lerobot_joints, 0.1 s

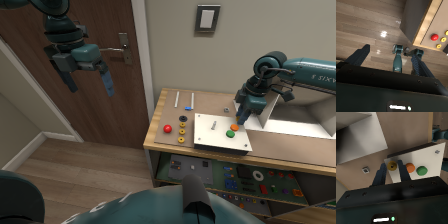R joints 100 42 -104 93 -82 83 -36, 495 -205 73, -1 1 -100, -100 7 1, 31. L joints -23 131 33 111 126 -80 38, 394 288 217, 0 0 -100, 0 -100 0, 110. Torso joints 305. Base. Camera 110 13 437, 71 12 -69, 16 -99 0
{"right_j1.pos": 100.1, "right_j2.pos": 41.9, "right_j3.pos": -103.9, "right_j4.pos": 93.4, "right_j5.pos": -82.3, "right_j6.pos": 82.5, "right_j7.pos": -36.1, "right_grip.pos": 28, "left_j1.pos": -23.3, "left_j2.pos": 130.5, "left_j3.pos": 32.7, "left_j4.pos": 111.2, "left_j5.pos": 125.5, "left_j6.pos": -79.9, "left_j7.pos": 37.7, "left_grip.pos": 100, "t1.pos": 305.0, "forward.pos": 0.0, "left.pos": 0.0, "turn_left.pos": 0.0}

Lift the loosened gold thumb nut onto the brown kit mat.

{"right_j1.pos": 100.3, "right_j2.pos": 41.8, "right_j3.pos": -104.2, "right_j4.pos": 93.6, "right_j5.pos": -82.5, "right_j6.pos": 82.5, "right_j7.pos": -10.4, "right_grip.pos": 28, "left_j1.pos": -23.3, "left_j2.pos": 130.5, "left_j3.pos": 32.8, "left_j4.pos": 111.2, "left_j5.pos": 125.5, "left_j6.pos": -79.9, "left_j7.pos": 37.7, "left_grip.pos": 100, "t1.pos": 305.0, "forward.pos": 0.0, "left.pos": 0.0, "turn_left.pos": 0.0}
